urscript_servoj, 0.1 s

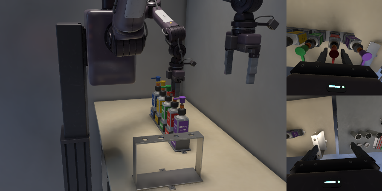R joints 4 136 3 114 -74 44 120, 376 -401 450, 0 0 -100, 0 -100 0, 110. L joints 115 34 -120 125 -66 8 -3, 370 120 240, -1 0 -100, 0 -100 0, 44. Torso joints 818. Base. Camera -83 -1129 634, 22 93 -29, 97 -23 1
servoj([0.0765, 2.3656, 0.0508, 1.9944, -1.2991, 0.7688, 2.0953]) # right
rq_move(0) # right
servoj([2.0031, 0.5896, -2.0976, 2.1792, -1.1476, 0.1454, -0.0460]) # left
rq_move(152) # left
set_torso([0.818])
set_base([0.000, 0.000, 0.0000])

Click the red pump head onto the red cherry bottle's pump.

servoj([2.0103, 0.5919, -2.0917, 2.1818, -1.1533, 0.1551, -0.0448]) # left
set_base([0.000, 0.000, 0.0002])
